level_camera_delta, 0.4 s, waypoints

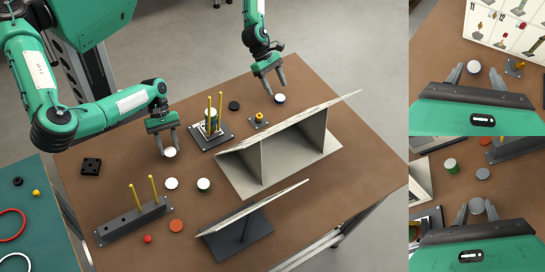R -115 1041 645, 24 72 -66, -94 0 -34, 40. L 273 1022 907, 44 71 -55, -77 -1 -63, 64. Camera 1080, 0 83 56, 100 0 0

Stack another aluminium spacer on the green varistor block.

R570390597499487500482 L500500501
